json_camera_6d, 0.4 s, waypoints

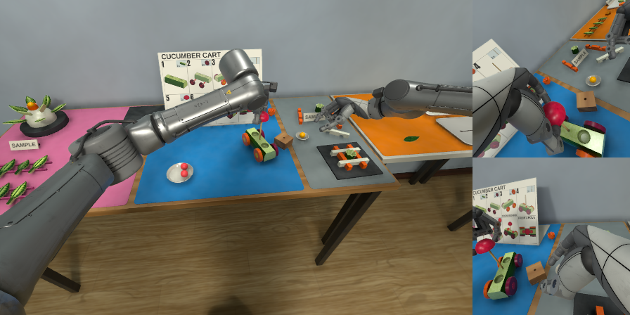R 283 -115 709, -70 55 46, -9 -70 71, 17, tips 15 28 134, 17 74 135, 7 47 81, -11 44 71. L 87 -136 716, 15 72 68, -35 68 -64, 27, tips 15 -20 123, 17 -78 124, 7 -48 70, -11 -45 62. Base. Camera 556, 0 -71 -71
{"right": {"position": [0.283, -0.115, 0.709], "rotation": [-0.707, -0.455, -0.541, -0.087, -0.704, 0.705], "gripper": 0.017, "thumb": [0.015, 0.028, 0.134], "index": [0.017, 0.074, 0.135], "middle": [0.007, 0.047, 0.081], "ring": [-0.011, 0.044, 0.071]}, "left": {"position": [0.087, -0.136, 0.716], "rotation": [0.925, 0.140, -0.353, -0.348, 0.684, -0.642], "gripper": 0.027, "thumb": [0.015, -0.020, 0.123], "index": [0.017, -0.078, 0.124], "middle": [0.007, -0.048, 0.070], "ring": [-0.011, -0.045, 0.062]}, "base": [0.000, 0.000, 0.000]}

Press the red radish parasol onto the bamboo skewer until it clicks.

{"right": {"position": [0.283, -0.115, 0.709], "rotation": [-0.707, -0.454, -0.541, -0.087, -0.704, 0.705], "gripper": 0.016, "thumb": [0.015, 0.027, 0.134], "index": [0.017, 0.074, 0.135], "middle": [0.007, 0.047, 0.081], "ring": [-0.011, 0.044, 0.071]}, "left": {"position": [0.088, -0.134, 0.718], "rotation": [0.924, 0.130, -0.360, -0.347, 0.680, -0.646], "gripper": 0.012, "thumb": [0.015, -0.024, 0.122], "index": [0.017, -0.074, 0.123], "middle": [0.007, -0.048, 0.070], "ring": [-0.011, -0.045, 0.062]}, "base": [0.000, 0.000, 0.000]}
